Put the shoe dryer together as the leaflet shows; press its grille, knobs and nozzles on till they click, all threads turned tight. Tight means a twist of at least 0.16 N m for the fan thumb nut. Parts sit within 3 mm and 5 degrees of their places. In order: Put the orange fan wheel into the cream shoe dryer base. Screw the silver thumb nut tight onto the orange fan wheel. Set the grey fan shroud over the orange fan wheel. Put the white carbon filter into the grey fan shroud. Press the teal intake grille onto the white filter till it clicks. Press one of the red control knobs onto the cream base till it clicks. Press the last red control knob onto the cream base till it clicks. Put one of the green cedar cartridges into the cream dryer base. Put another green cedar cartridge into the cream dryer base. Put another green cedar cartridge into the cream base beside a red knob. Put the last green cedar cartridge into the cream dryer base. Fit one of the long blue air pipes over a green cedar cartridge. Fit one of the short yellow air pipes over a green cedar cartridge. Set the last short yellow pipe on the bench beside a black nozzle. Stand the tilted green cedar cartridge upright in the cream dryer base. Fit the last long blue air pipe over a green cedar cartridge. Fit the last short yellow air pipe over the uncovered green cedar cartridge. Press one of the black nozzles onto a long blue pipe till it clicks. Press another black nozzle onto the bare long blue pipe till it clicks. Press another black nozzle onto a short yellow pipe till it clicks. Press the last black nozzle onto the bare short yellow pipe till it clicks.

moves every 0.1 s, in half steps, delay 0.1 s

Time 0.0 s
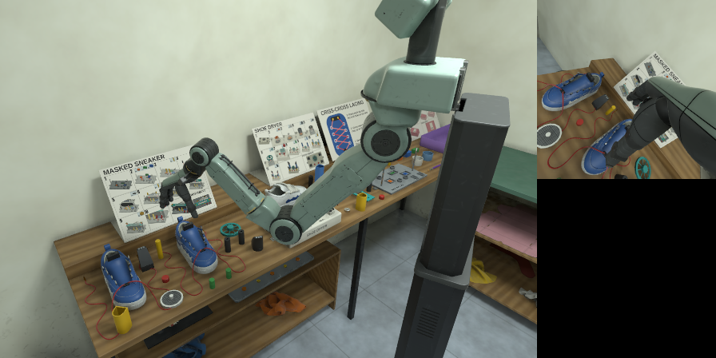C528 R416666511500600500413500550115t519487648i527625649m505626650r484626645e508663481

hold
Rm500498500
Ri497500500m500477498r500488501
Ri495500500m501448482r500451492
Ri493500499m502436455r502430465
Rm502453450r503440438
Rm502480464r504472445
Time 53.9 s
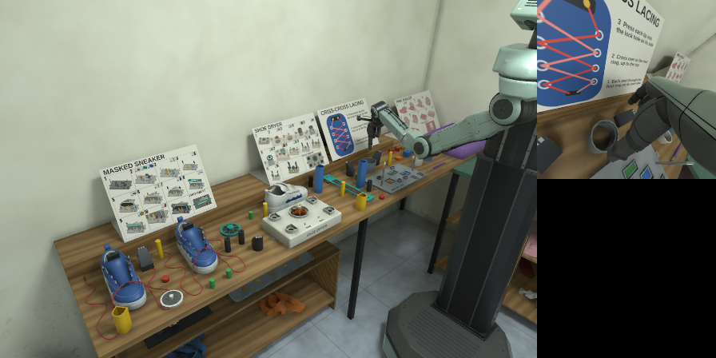C528 R638694720500600500525500597073t520494649i519618650m508553589r487549580e668655613

R501538498e500540500
R500528500e499538502
R500512500e499524502
hold
hold
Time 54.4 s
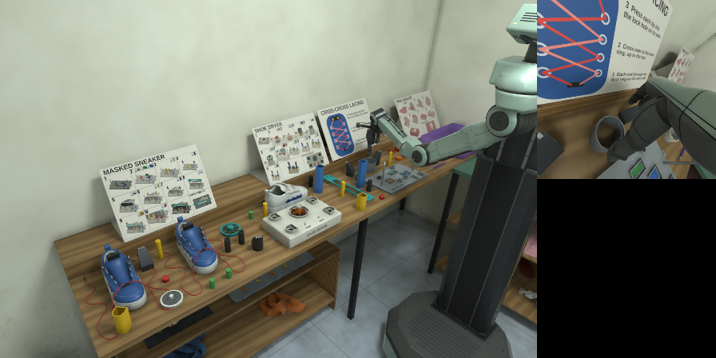C528 R638703720500600500526500597073t520494649i519618650m508553589r487549580e668665613

hold
hold
R502516494500502500500
R504530488
R504534491500502500500
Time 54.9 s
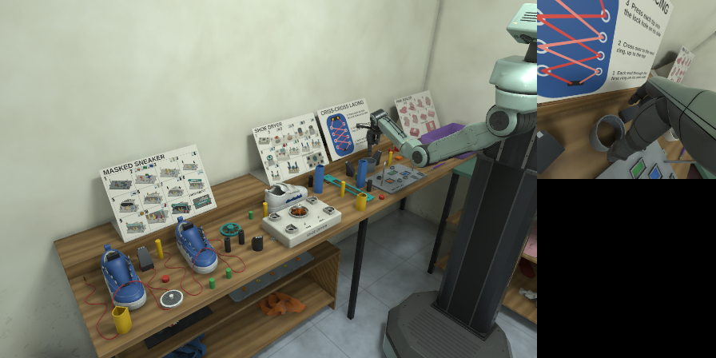C528 R638705719500600500526500596073t520494649i519618650m508553589r487549580e668665612

R502530497
R500522500500502500500
R500514500
hold
hold
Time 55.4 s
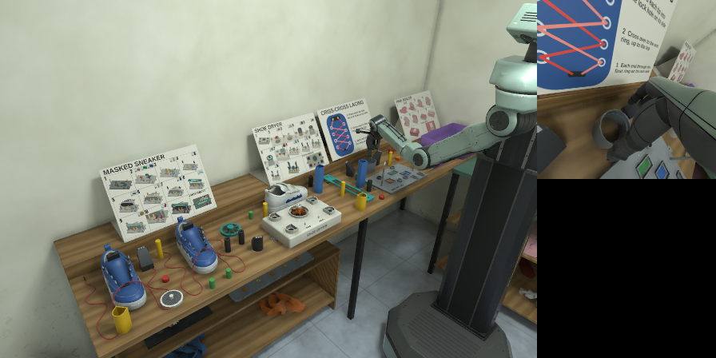C528 R638711719500600500528500596073t520494649i519618650m508553589r487549580e668667610

R500500500
hold
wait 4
R501498498
hold
R501498498
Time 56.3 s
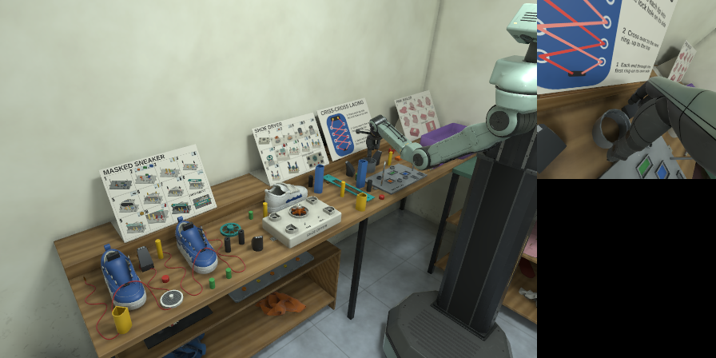C528 R638711719500600500528500596073t520494649i519618650m508553589r487549580e669668610

hold
hold
hold
R500524500t500502500i500497500
R499548502t500504500i500496500
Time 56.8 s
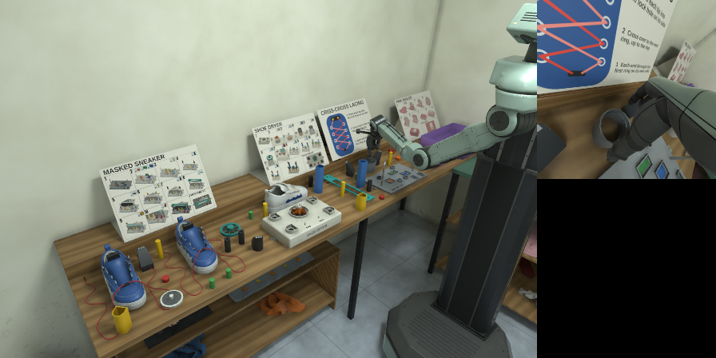C528 R638712719500600501528499596073t520494649i519618650m508553589r487549580e669668610

R500550500i500496500
R500536500499500502500t500503500i500496500
R500524500t500503500i500496500
R500512500t500503500i500497500
Rt500503500i500497500
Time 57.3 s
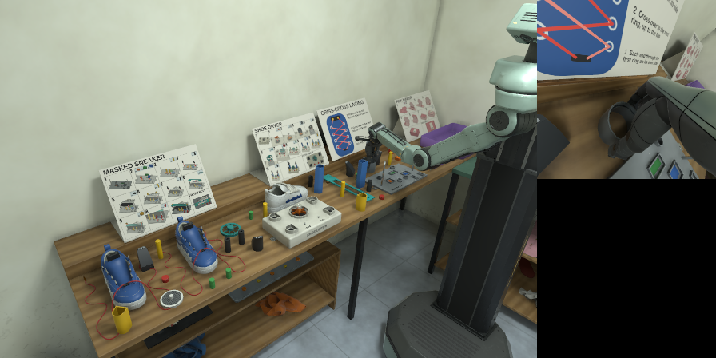C528 R638722719500600499528501596063t520499649i520611650m508553589r487549580e669668610

R500502500t500503500i500497500
Rt500503500i500497500
Rt500503500i500497500
Rt500503500i500497500
Ri500497500
Rt500498500i500501500
Rt500506500i501494500m500500499r500500498
Rt500514500i501486500m500500496r500500496
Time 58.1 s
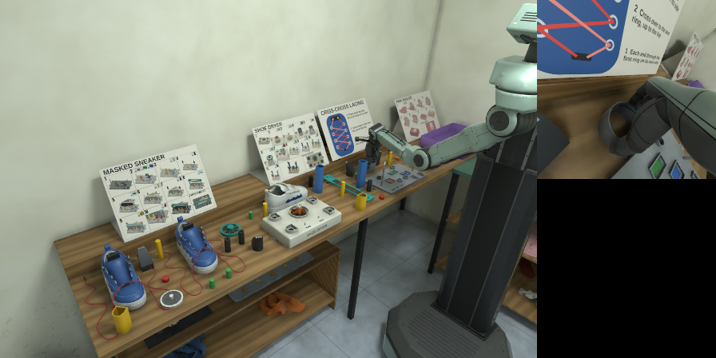C528 R638723719500600499528501596057t520504649i520606650m508553589r487549580e669668610

Rt500519500i501481500
R500494500m500500496r500500496
R498468496t501520499i501480499m500500496r500500497
R494438491500496500500m500500496r500500497
R482418477500494500500m500500496r500500497
